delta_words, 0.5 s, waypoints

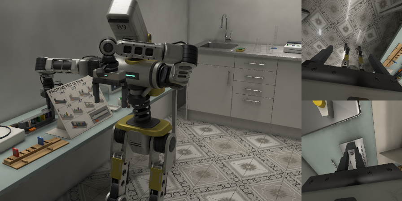R -628 749 2084, 0 100 0, 84 0 -54, 19. L -150 424 1240, 0 100 0, -89 0 46, 110. Base. Camera 1639, 0 32 95, 100 0 0

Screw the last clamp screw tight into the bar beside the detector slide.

R left 1 down 2 cw 49 close 19 L right 0 B500500500
